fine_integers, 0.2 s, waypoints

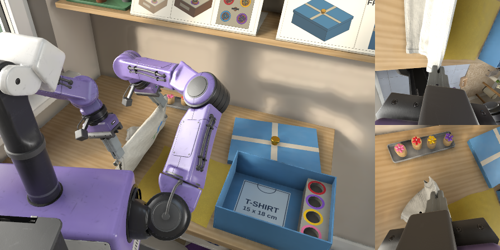R 590 -161 144, 29 -41 -86, -44 -86 26, 4. L 328 -66 144, -13 -36 -92, -31 -87 38, 3. Base. Camera -364 -311 841, 77 4 -64, 7 -100 1
59029,-16109,14386,26733,-5498,5437,390,32752,-6590,14416,27096,-4730,-914,323,0,0,0

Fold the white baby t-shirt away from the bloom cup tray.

59279,-15280,12773,26849,-5502,5616,355,33017,-5673,12758,26203,-4577,-1082,0,-6,0,-13
